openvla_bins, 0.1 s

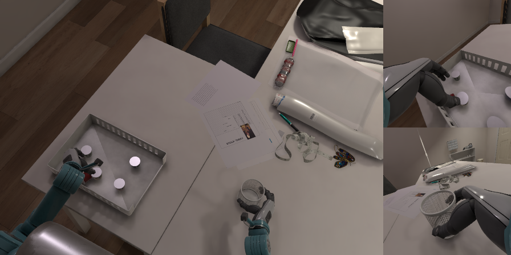R 209 240 1329, -41 -35 84, 89 -37 27, 74, tips 15 2 124, 21 90 125, 4 92 125. L -359 123 1292, 23 29 93, 66 66 -37, 60, tips 15 -9 125, 21 -84 126, 4 -84 125. Camera 1303, 5 -51 -86

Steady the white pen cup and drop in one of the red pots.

128 128 128 128 128 128 155 128 128 128 128 128 128 128 128 128 125 131 131 128 127 128 159 128 128 128 128 128 128 128 128 128
